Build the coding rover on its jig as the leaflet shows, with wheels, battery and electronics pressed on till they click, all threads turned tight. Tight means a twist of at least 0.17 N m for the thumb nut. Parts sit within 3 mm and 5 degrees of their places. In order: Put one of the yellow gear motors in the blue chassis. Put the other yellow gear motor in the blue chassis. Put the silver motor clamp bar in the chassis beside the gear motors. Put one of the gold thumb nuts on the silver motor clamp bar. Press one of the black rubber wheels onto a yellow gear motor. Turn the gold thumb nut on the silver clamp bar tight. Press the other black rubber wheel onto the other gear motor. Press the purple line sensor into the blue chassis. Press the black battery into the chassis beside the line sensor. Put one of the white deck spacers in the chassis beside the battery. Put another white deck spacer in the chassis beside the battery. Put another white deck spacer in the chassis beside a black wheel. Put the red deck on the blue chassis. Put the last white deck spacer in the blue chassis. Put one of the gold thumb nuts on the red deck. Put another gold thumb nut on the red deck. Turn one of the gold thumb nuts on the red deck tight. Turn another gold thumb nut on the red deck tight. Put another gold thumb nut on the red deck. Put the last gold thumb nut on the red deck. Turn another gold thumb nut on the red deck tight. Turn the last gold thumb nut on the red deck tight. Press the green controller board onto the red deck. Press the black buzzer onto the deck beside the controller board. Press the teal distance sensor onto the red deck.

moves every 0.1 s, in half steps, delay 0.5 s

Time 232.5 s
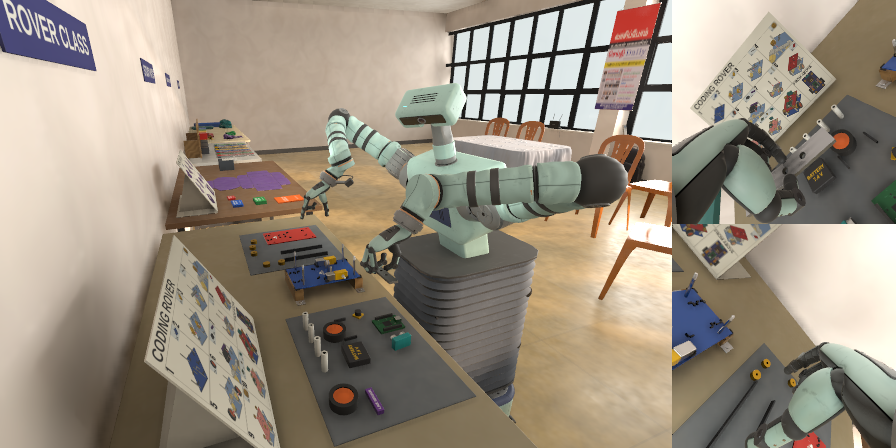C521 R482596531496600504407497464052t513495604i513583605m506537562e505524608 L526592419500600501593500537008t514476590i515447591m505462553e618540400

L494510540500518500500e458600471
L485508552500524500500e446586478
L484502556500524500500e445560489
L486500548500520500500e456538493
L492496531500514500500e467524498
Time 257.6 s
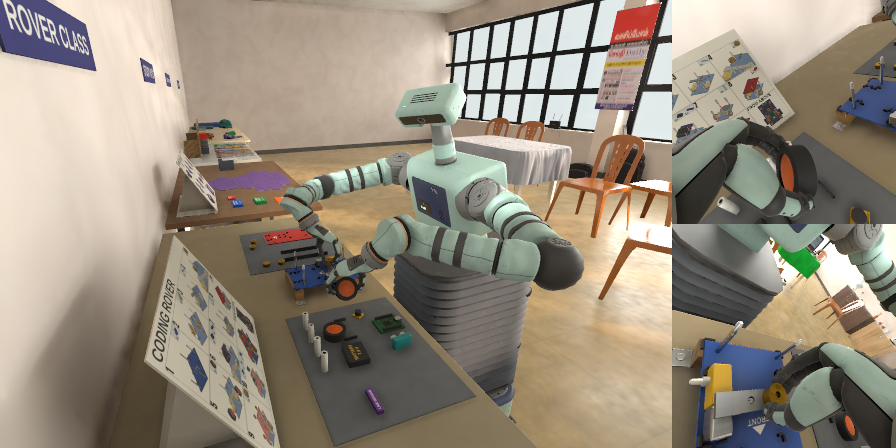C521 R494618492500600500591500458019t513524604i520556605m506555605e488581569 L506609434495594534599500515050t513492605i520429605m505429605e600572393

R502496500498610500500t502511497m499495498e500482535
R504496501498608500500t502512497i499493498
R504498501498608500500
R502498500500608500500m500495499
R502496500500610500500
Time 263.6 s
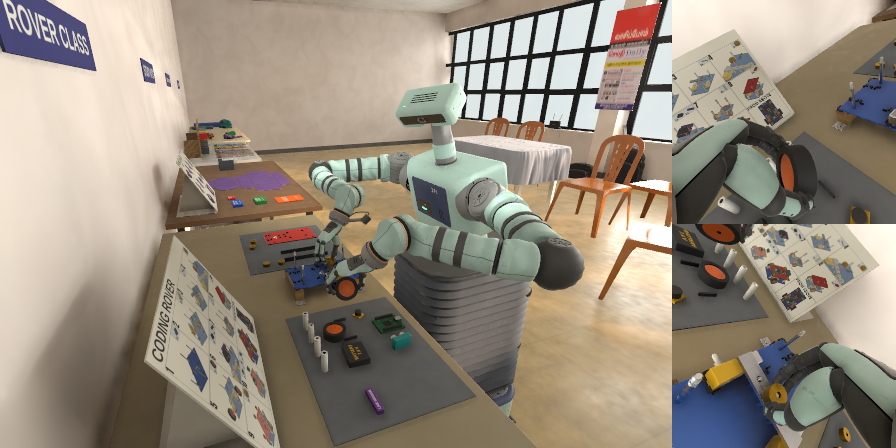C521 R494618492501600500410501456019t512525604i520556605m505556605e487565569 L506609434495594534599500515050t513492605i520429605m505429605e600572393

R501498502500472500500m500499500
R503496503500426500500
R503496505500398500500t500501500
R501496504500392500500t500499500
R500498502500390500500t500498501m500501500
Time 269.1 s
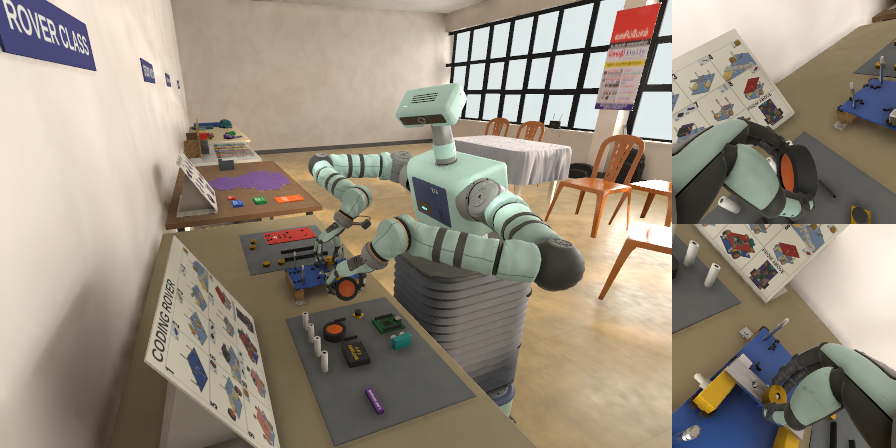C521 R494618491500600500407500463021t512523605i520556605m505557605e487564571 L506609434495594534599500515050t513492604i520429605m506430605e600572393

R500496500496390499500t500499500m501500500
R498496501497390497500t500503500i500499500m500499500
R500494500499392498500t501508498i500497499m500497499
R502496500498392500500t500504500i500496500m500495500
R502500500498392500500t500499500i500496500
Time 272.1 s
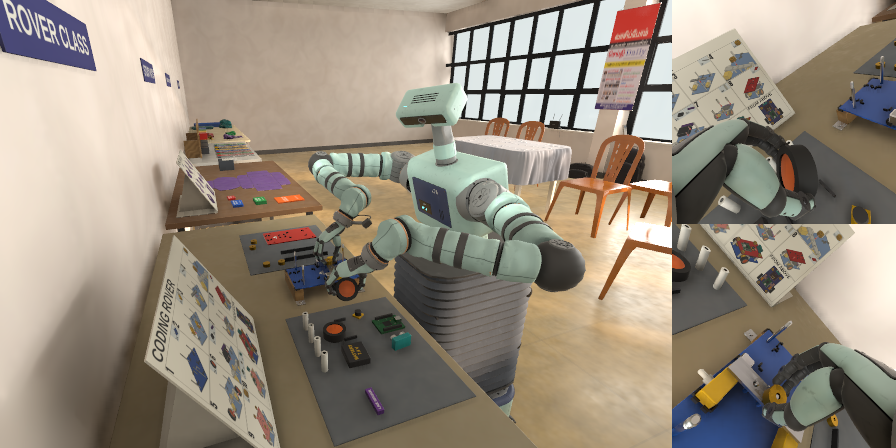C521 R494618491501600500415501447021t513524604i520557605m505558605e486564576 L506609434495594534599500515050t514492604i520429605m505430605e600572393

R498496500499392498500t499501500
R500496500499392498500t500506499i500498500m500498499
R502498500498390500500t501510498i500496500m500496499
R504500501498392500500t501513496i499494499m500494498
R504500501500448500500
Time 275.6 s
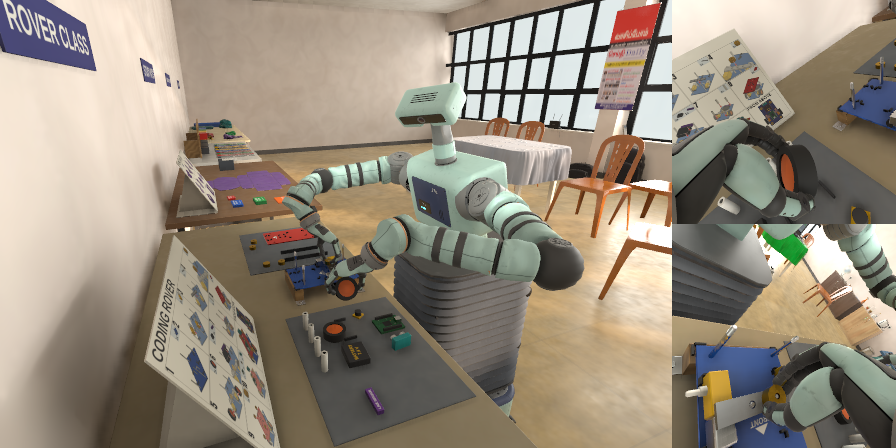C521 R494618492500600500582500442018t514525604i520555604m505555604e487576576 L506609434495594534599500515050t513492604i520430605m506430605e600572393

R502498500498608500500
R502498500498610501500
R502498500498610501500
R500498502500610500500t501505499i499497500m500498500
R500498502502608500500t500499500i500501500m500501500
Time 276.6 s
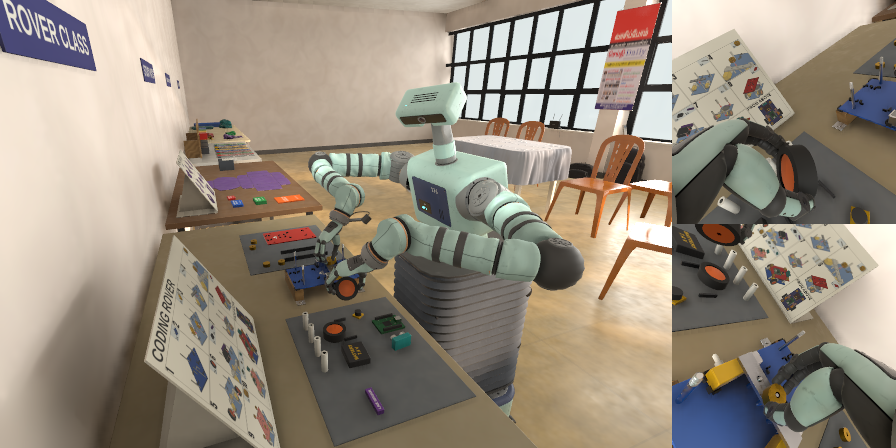C521 R494618492501600500410501456019t512525604i520556605m505556604e488557568 L506609434495594534599500515050t513492604i520430605m506430605e600572393

R502496500500472500500
R502494500500426500500
R501494504500400500500
R501496506498392500500
R501496504498390500500
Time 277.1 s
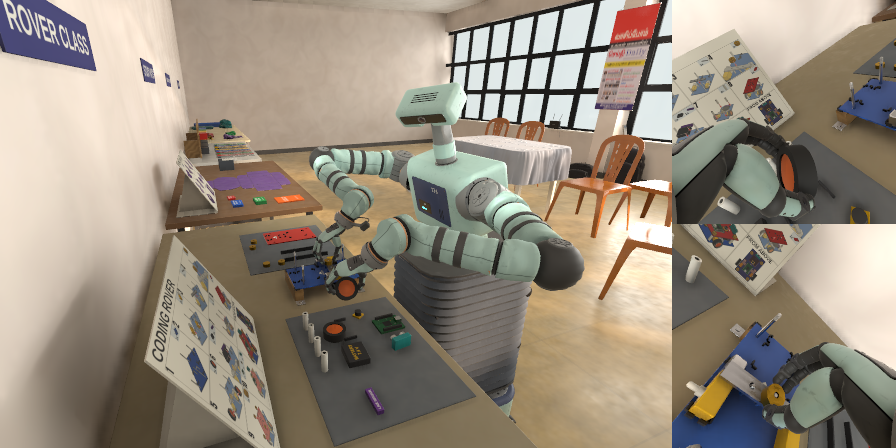C521 R494618492500600500402500481023t512522604i520558605m505558604e489555563 L506609434495594534599500515050t513492604i520430605m506430605e600572393

R501496502498390500500
R502496500498390500500
R500496500498390500500t500498500m501501500
R500496500499392498500i500499500m501500500
R500496500499390498500i500500501m500501501
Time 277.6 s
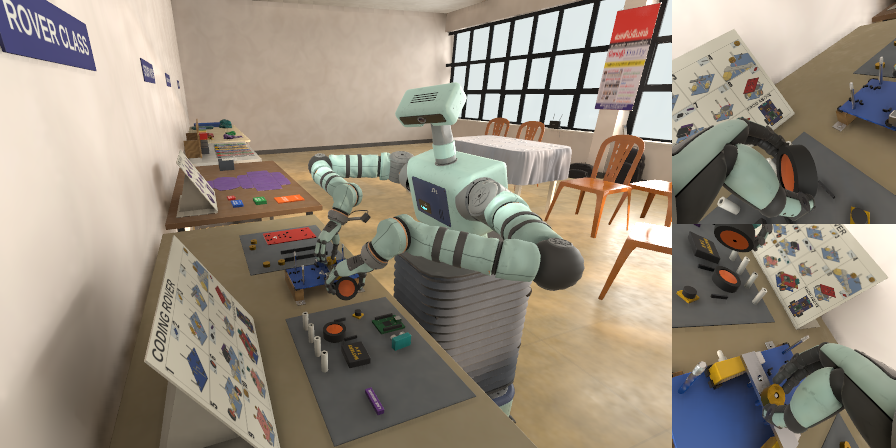C521 R494618492500600501444501417022t512523604i520558605m505557605e487566584 L506609434495594534599500515050t513492604i520430605m506430605e600572393

R502498500498390500500i500496500m500496500
R504500501498392500500t501499501i500495500m500496501
R504500501500448500500t501500500i500498499m500499500
R503498503500538502500t501505499i500498499m500500499
R502498507501594502500t501510498i499496499m500498499
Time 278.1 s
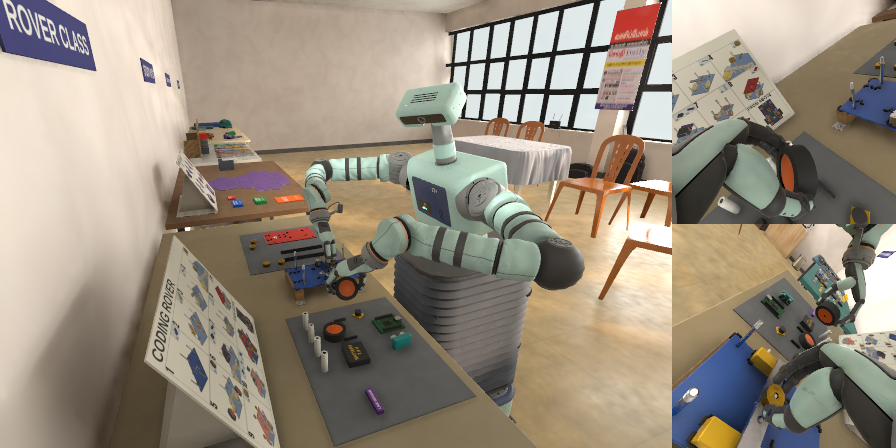C521 R494618492500600501544501410024t512522604i520558605m506558605e487572582 L506609434495594534599500515050t513492604i520430605m506430605e600572393

R501498506500608500500t501510498m500497499
R501498502500610500500t501509498i499495499m500495498
R502498500500608500500i499494498
R502498500498608501500t501509498m499494498
R501498502498608501500
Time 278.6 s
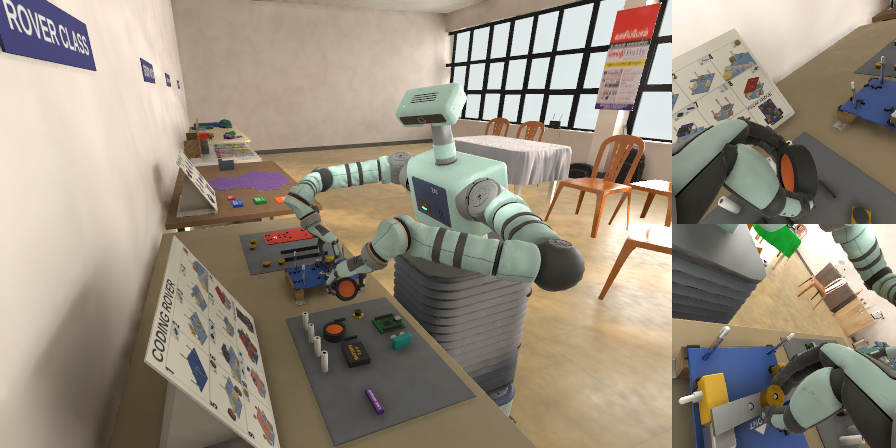C521 R494618492500600501569501428021t513522604i520555605m505556605e487574581 L506609434495594534599500515050t513492604i520430605m506430605e600572393

R501496502498610501500t502511497i499493498m500493498
R501496502500610500500t501510497m500494498
R501496502500610500500t501505499i499497499m500497499
R501496502500608502500t499500500i499500500m500501500
R501494502500550502500t500499500i500501500
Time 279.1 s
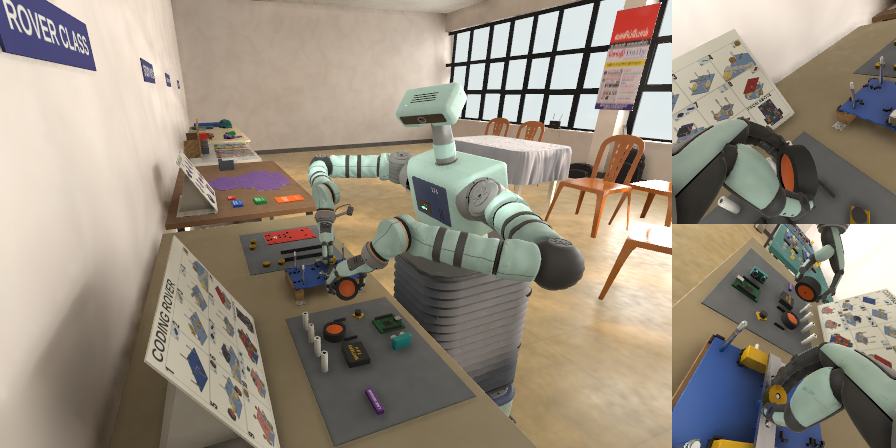C521 R494618492500600501472501404018t512524604i520554605m505556605e487564585 L506609434495594534599500515050t513492604i520430605m506430605e600572393

R501492502500462502500t500498500i500502500m500502500
R501492504500408500500i500502500m500502500
R501494506500392500500t500499500e495538587
R501498502500390500500m500501500
R502498500500388500500
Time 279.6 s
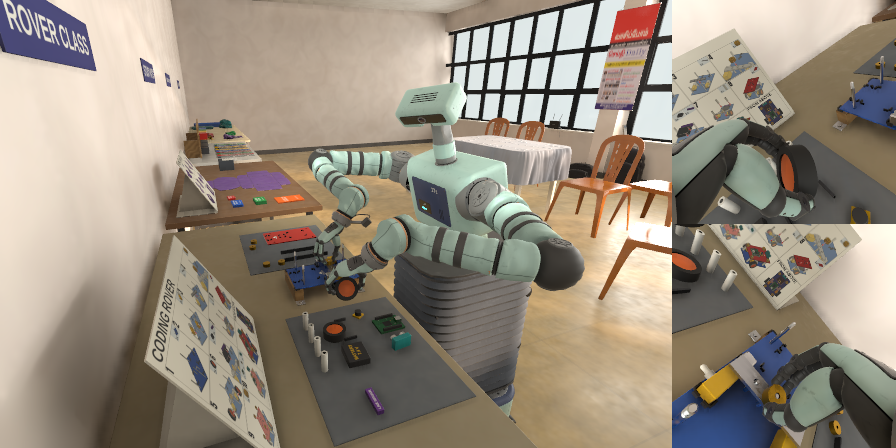C521 R494618492500600500405500469020t512524604i520555605m505556605e488556567 L506609434495594534599500515050t513492604i520430605m506430605e600572393

R502496500498390500500
R500494500496390499500
R498494501496390499500m500499500
R500496500499390498500m501500500
R502498500499392498500t500504500m500496500
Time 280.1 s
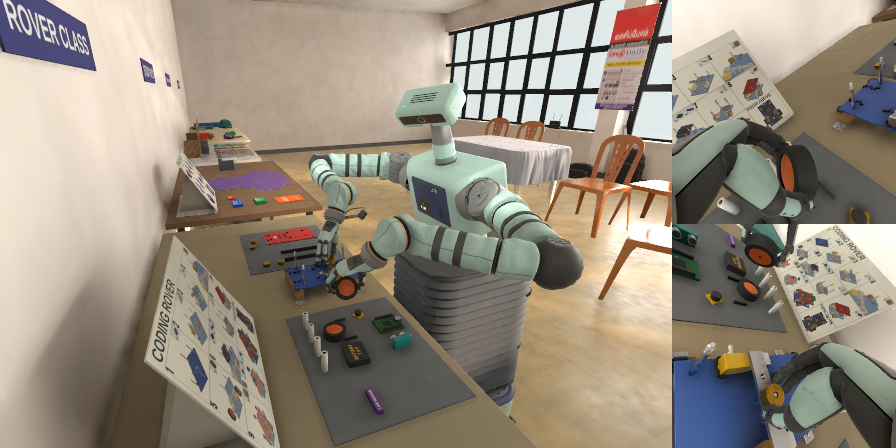C521 R494618492500600502462502407024t513522604i520558605m505558605e487564586 L506609434495594534599500515050t513492604i520430605m506430605e600572393

R504502501499392498500m500496500
R504502501498450500500m500496500
R504498501500538502500i500498500m500500499
R503498505501592502500t501508498i499496499m500499499
R501498504500608500500t502513496i499494499m500497498
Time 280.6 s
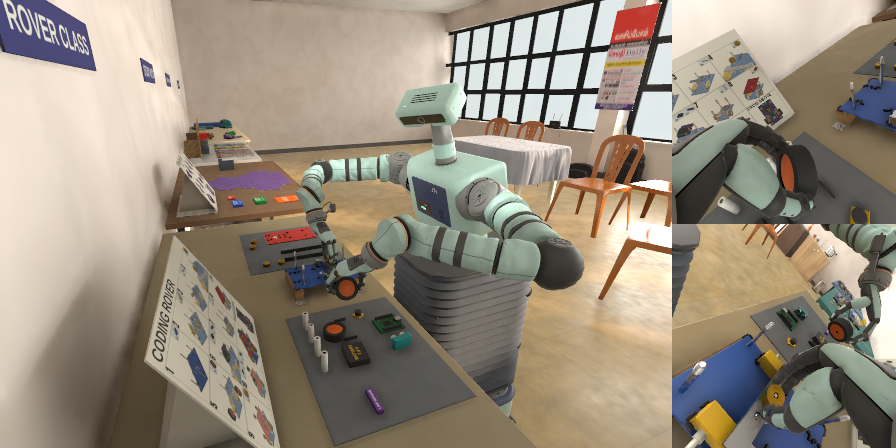C521 R494618492500600501562501421024t513522604i520557605m505558605e487572578 L506609434495594534599500515050t513492604i520430605m506430605e600572393

R501496502500610500500
R504496501500606500500i499493498m500494498
R504496501498604500500
R504496501498604501500
R504496501498604501500
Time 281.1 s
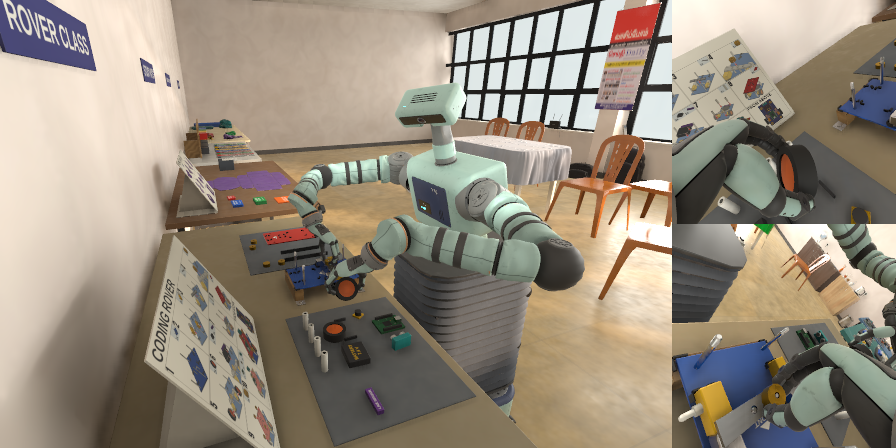C521 R494619492500600501553501415019t511524604i520556605m505556605e487571584 L506609434495594534599500515050t513492604i520430605m506430605e600572393

R502496500498608501500 Lt502485499i500508500m499506500
R502494500500610502500t502506498i500497499m500497499
R502494500500610502500t500501500i500499500m500499500
R502494500500566502500t500499500i500501500m500501500
R502490500501480502500t500499500i500502500m500502500
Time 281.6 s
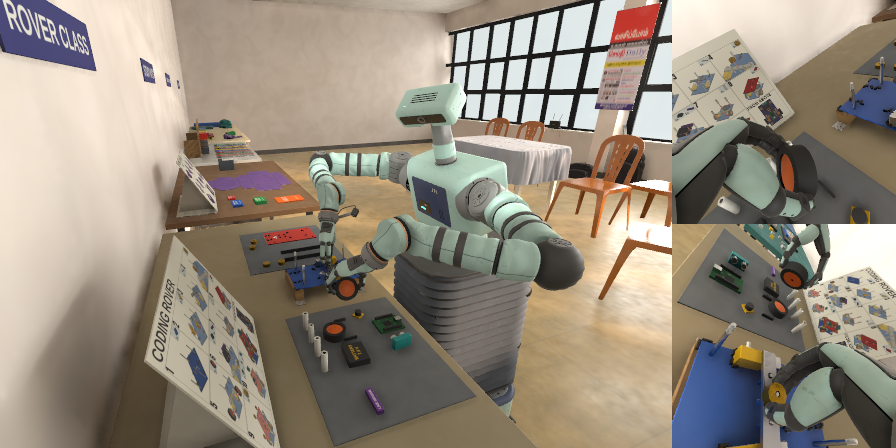C521 R494619492501600501456501410018t512525604i520555605m506555604e487561583 L506609434495594534599500515050t513492604i520430605m506430605e600572393

R501490504502416500500t501499500i500502500m500502500
R501494506500394500500e492542593
R501496504498390500500
R501498502498390500500 Lt500486498m500506498
R502498500498390500500
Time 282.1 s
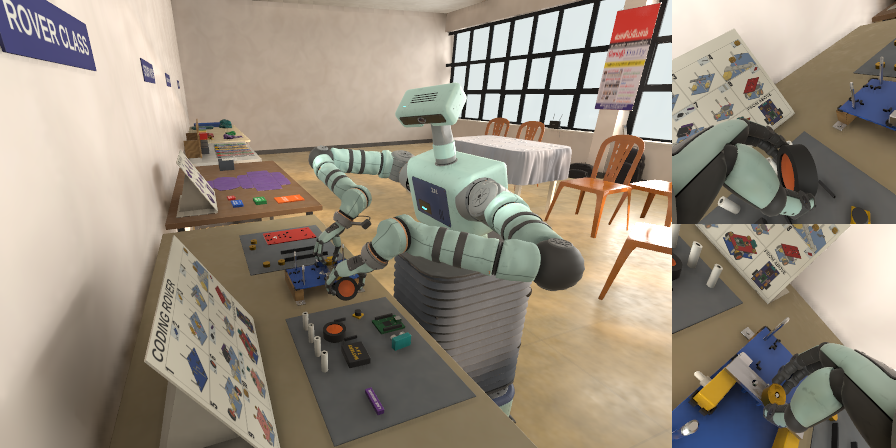C521 R494618491501600500406500465021t511523604i520556605m506556605e488556569 L506609434495594534599500515049t514492605i520429605m505430606e600572393

R500496500498394500500m500500499
R498496500498396500500t501499500i500499500m500499500
R500496500498392500500
R504498501498390500500t501503500i500497500m500497501
R503500503498390500500i500496500m500496500
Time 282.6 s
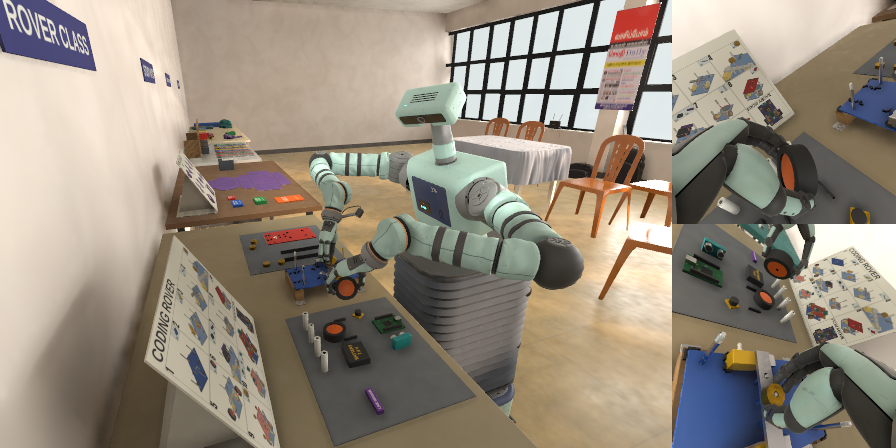C521 R494618492500600502479502402023t512523604i520558605m506558605e487563587 L506609434495594534599500515049t514492605i520429605m505430605e600572393

R504502501500408500500t500499500i500501500m500501500
R504500501500452500500t500503499i499499500m500499499
R503498503500486500500t500509498i499497499m500498499
Rt500513496i499495498m499495498
Ri500496499
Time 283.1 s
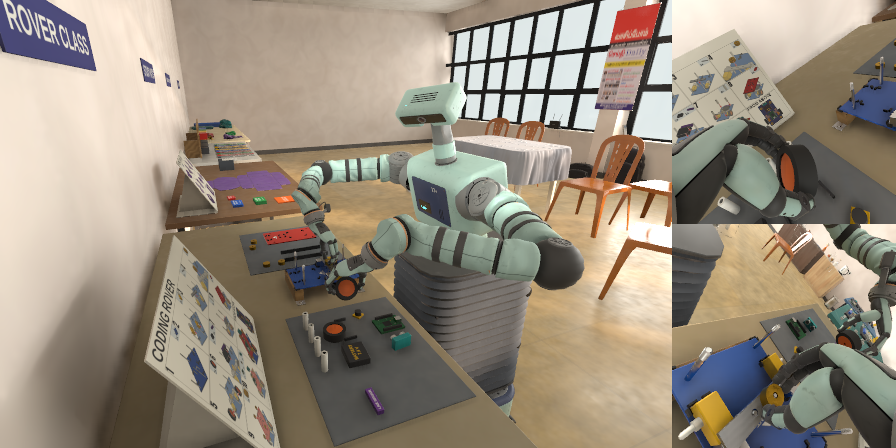C521 R494618492500600500573500431021t513523604i520557605m506557605e487572575 L506609434495594534599500515049t514492604i520429605m505430605e600572393

R501496502502518500500t501517494i499493498m500492497
R504496501502560500500t502522492i499490497m500489496
R503496503500596502500t502522492
R501496502498608501500t502523491i499490497
R501498502500608500500m499489496
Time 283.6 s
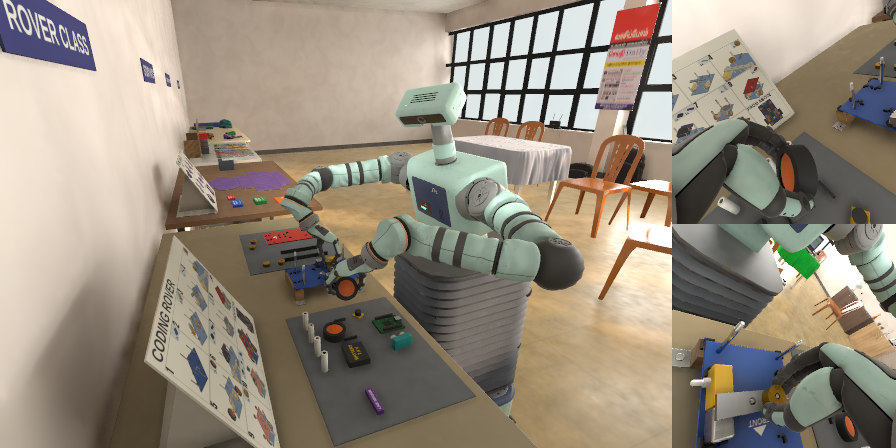C521 R494618492501600500591499458018t513525604i519555604m505555604e487573570 L506609434495594534599500515049t514492604i520429605m505430605e600572393

R501498502500606500500 Lt499486499i499508499
R501498502500602500500
R503498503500602500500
R501496502498604501500
R500496502498608501500
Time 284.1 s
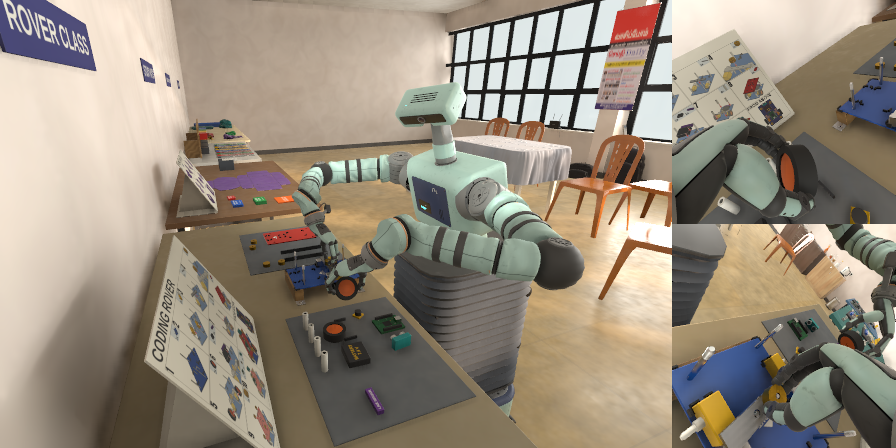C521 R494618492500600501539501408016t513526604i520554604m506555604e487567586 L506609434495594534599500515049t514492604i520429605m505430605e600572393

R500496502500610500500t502515495i499493498m500492497e502468416 Lt502485499m500506500
R501496502502610500500t500505499i500498499m500497499
R501496502501588502500t500499500i500501500m500501500
R501492502500506502500t500499500m500501500
R501492504500428500500t501499500i500502500m500502500
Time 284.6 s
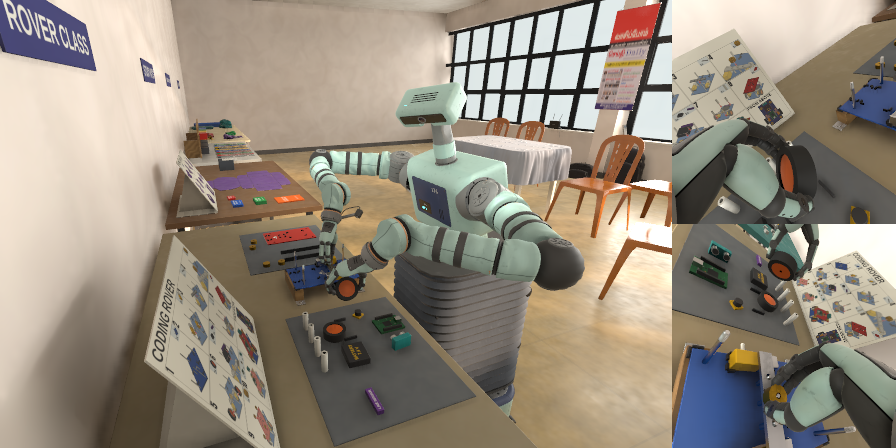C521 R494618492501600500444501417016t513526603i520554605m505555605e487559580 L506609434495594534599500515050t512492604i520430605m505430605e600572393

R500494508500398500500t500498500i500503500m500502500
R501496506500392500500
R502496500500392500500m499500500
R502496500498394500500m500499500
R500496500497394497500t500499500
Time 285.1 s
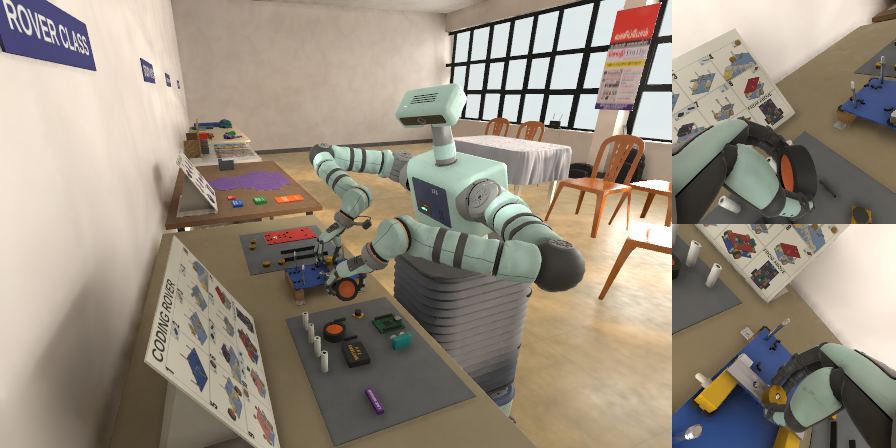C521 R495618491501600500411501455020t513524604i521555605m505557605e487556573 L506609434495594534599500515049t513492604i520430605m505430606e600572392

R498496500496396499500t500498500i500499500
R498496500496394499500
R500496502499392498500t500500501i499500501m500499500
R504496501499390498500t501504499i499500500m500498499
R504496501498396500500t500500501i499500500m500499500
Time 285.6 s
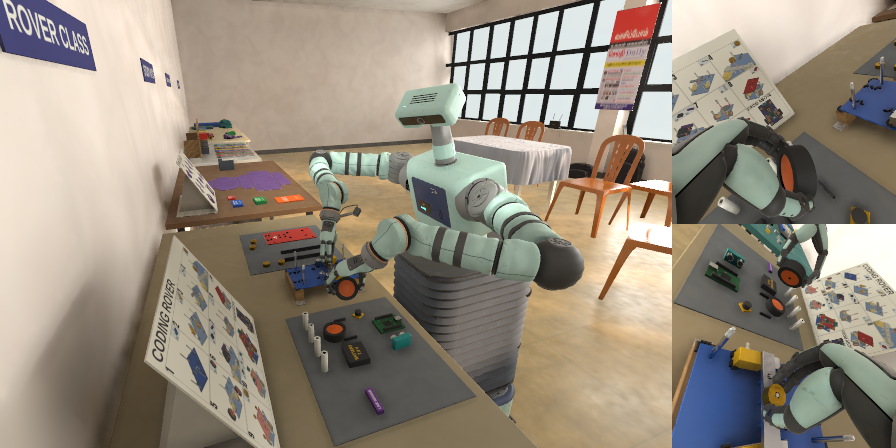C521 R494618493500600502491502400024t512522604i521558605m505559605e487562587 L506609434495594534599500515049t513492604i520430605m505430606e600572392

R504500501500434500500t500504500i500495500m500496500
R502504500500476502500i500496501
R501504504t500499500i500496500m500496500
R501502504500504500500t500504499i500499500m500499500
R501500502502538500500t501514496i499495498m500494498e498494526
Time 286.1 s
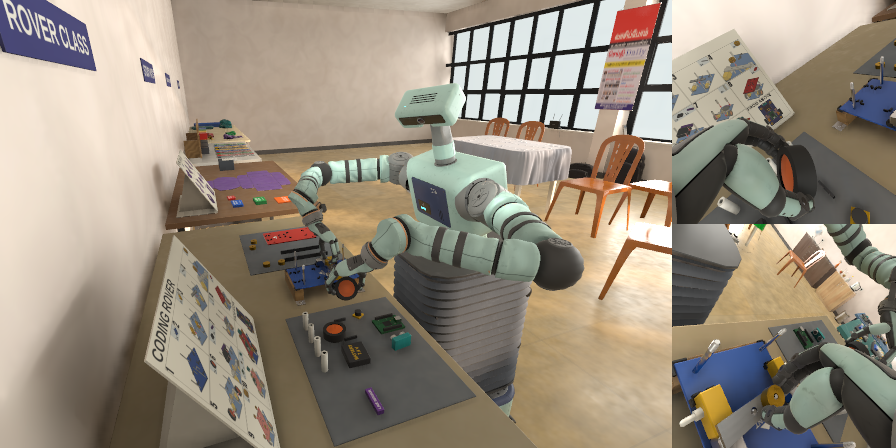C521 R494618492501600500580500441023t513523604i520558605m505557605e487572573 L506609434495594534599500515049t513492604i520430605m505430606e600572392

R501498502502576500500t502524492i499492497m500490496
R501498504500592500500t503525490i498490496m500488494
R501498504498594500500t505525490i498490496m499487494
R501498502500594502500t506524491m499486494
R501496502500596500500t507523491
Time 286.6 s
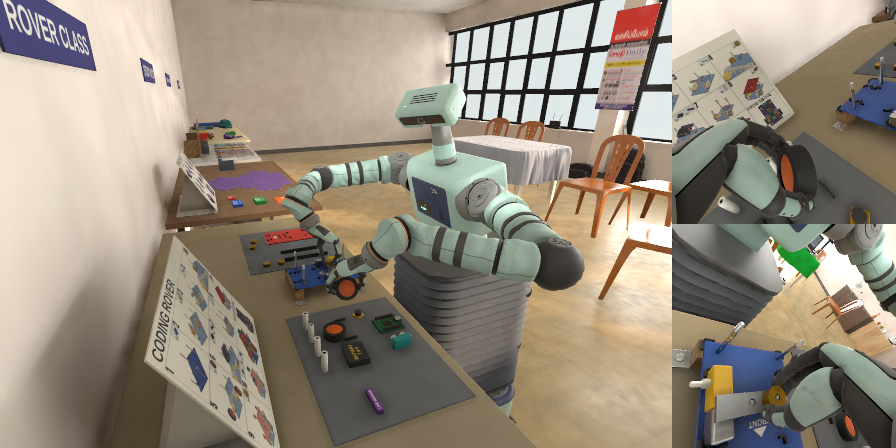C521 R494619492500600500588500453020t513522604i520554605m505555605e487572573 L506609434495594534599500515049t513492604i520430605m505430606e600572392

R501496502498596500500t508523491i498489497
R500498502500594500500
R500496502500596500500
R501496502500592502500t512523491i498489496 Lt503485499m501506499
R501496502500560502500
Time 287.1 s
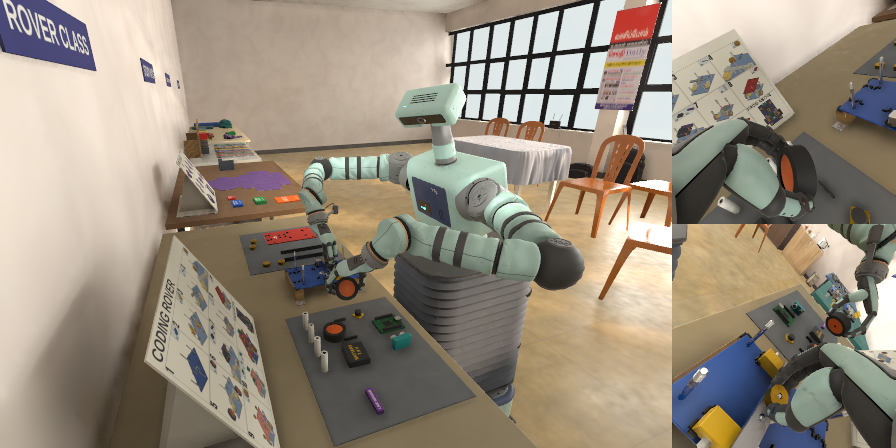C521 R494619492500600501521501402016t509526604i520553605m505555605e487563587 L506609434495594534599500515049t513492604i520430605m505430606e600572392

R501496502500524502500t515522492m499486494
hold
Rt517522491
Rt514518494i497492497m499489495 Lt500485499i499508500
R501494502t506507499i499497499m500496499
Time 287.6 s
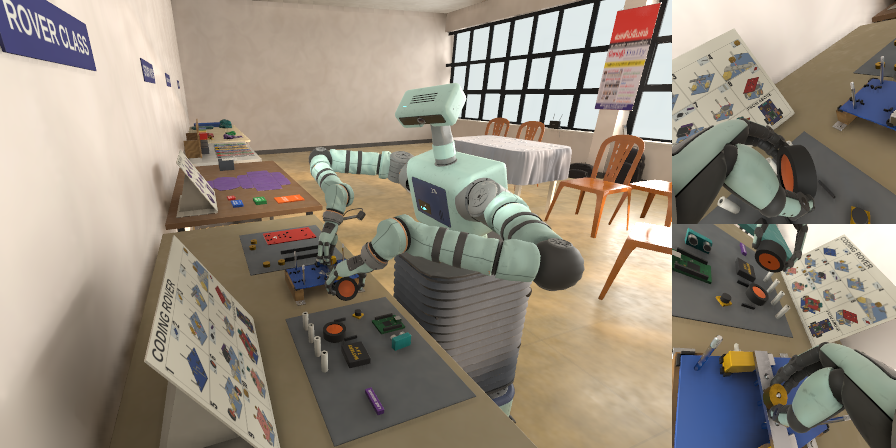C521 R494619492501600500440500420014t505527603i521552605m506555605e487557580 L506609434495594534599500515050t513492605i520430605m505430606e600572392

Rt499500500i499500500m500501500
R501490502t500499500i500501500
R503488503500496500500t500498500i500501500m500502500
R503490503500462500500t501498500i500502500m500502500
R501494504500422500500t501496500i500503500m500504500
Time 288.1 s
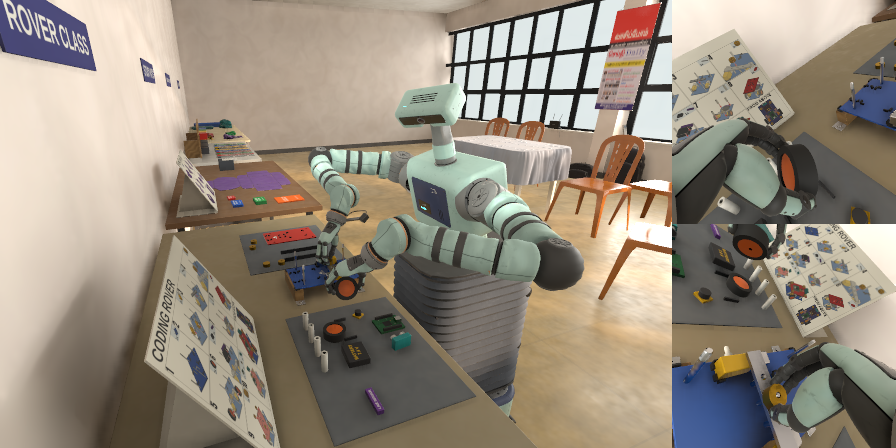C521 R494619492500600500436500423015t505527603i521553605m505555605e487557580 L506609434495594534599500515050t514492605i520429605m506430606e600572392

R499498504500404500500
R500498502498402500500
R500496500498402500500m500499500
R500496500498400500500t501498500
R502496500498398500500t504498501
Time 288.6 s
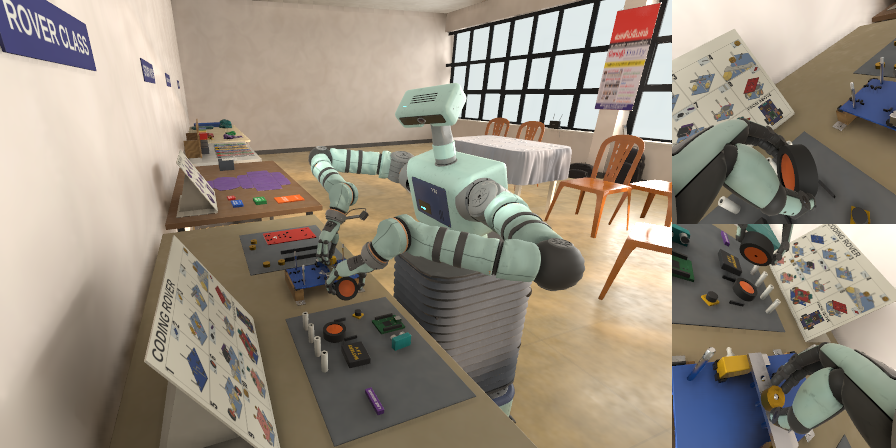C521 R495618492500600501453501412020t505524603i521556605m505558606e487558585 L506609434495594534599500515050t514492605i520429605m506430606e600572392

R504498501500400500500t507500501i499499500m500497500
R503498503500400500500t507504500i499498500m500497499
R503496503500404500500t504501501m500498500
R502500500500438500500t502504500i500495500m500495500 Lt499486498
R502504500t500501500i500495500
